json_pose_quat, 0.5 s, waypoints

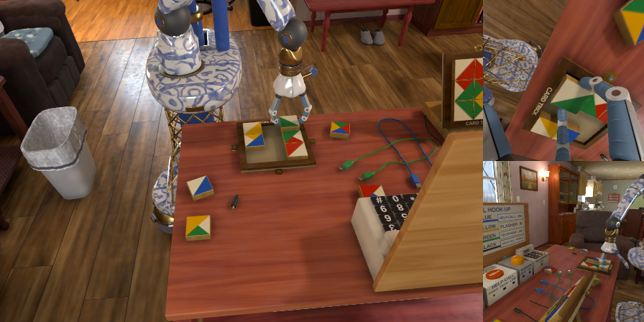R 343 321 826, 1 1 -100, 100 0 1, 108, tips 0 -112 126, 34 18 148, -32 16 148. Base. Camera 1139 129 1426, -72 4 -69, 10 99 -4
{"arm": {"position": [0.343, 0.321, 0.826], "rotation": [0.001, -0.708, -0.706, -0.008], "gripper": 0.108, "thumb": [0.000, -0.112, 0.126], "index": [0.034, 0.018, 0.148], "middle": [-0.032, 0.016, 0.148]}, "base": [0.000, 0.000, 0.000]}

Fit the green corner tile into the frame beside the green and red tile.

{"arm": {"position": [0.345, 0.321, 0.815], "gripper": 0.094, "thumb": [0.000, -0.111, 0.127], "index": [0.027, 0.016, 0.148], "middle": [-0.024, 0.014, 0.147]}}
